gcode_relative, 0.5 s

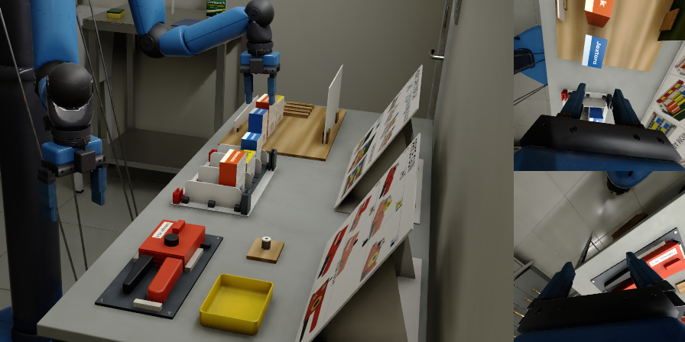R 281 -557 125, 0 0 -100, 48 88 0, 94. L 482 131 157, 8 -1 -100, 100 -6 8, 50. Base. Camera 805 -1631 683, -17 91 -38, 98 20 6

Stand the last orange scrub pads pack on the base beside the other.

T2 G91 G1 X-7.7 Y110.8 Z3.8 A1.0 B-1.6 C-1.2 S59.7
